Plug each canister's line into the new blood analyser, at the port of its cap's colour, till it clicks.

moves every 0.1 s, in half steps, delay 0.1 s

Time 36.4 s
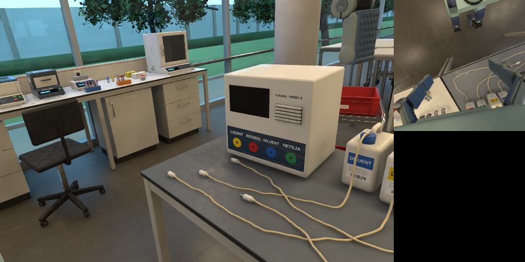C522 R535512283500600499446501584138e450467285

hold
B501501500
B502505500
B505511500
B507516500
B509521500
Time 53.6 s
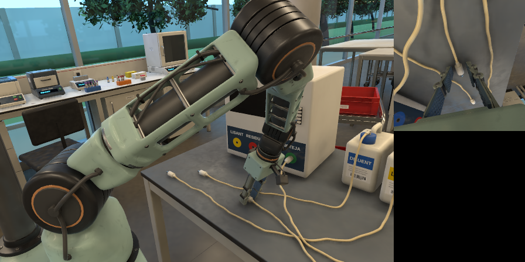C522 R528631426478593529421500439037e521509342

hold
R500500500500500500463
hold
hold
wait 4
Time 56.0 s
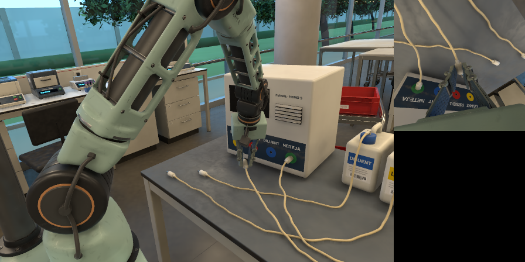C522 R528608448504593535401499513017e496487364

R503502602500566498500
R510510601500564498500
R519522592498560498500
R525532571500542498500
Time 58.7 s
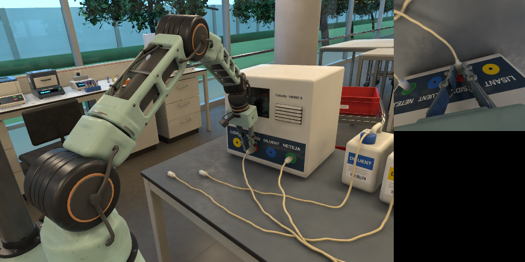C522 R539615483521595522428500569016e489507399

R500500500
R493500493
R488500486
R488498486
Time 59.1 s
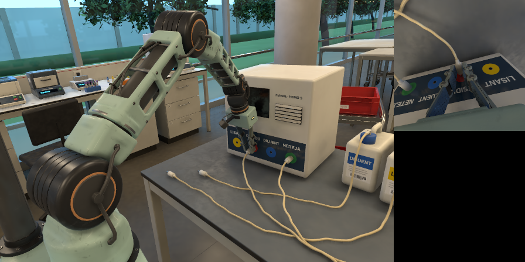C522 R539616482522594524428499569016e487504398

hold
hold
hold
R502500502498500502500
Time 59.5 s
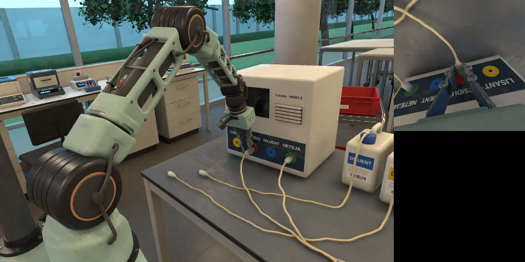C522 R537615481522594524428500569016e487503397

R503500505
R505502507
R503500507
R507500507
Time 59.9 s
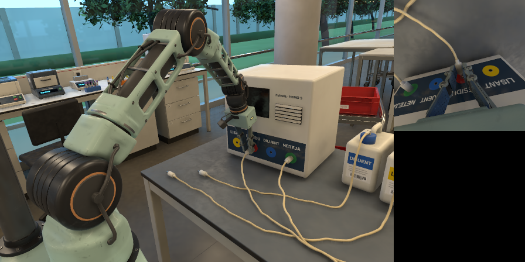C522 R538615482522595523428500569016e488505398

R511500510
R514500514
R519500521
hold
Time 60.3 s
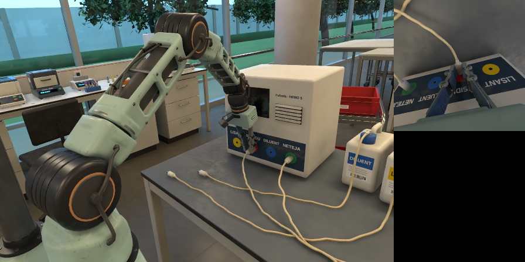C522 R539615483521595521428500569016e489508400

R517500519
hold
hold
R507500509
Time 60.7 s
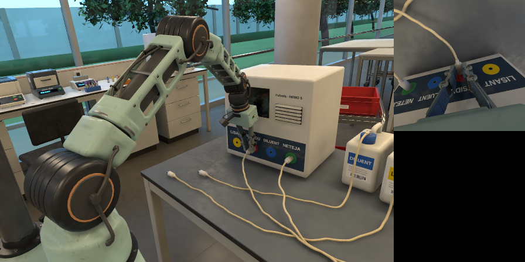C522 R539615483520596521428500569016e489508400

R498502500505500497500
R491500492
R488500488
R488500488
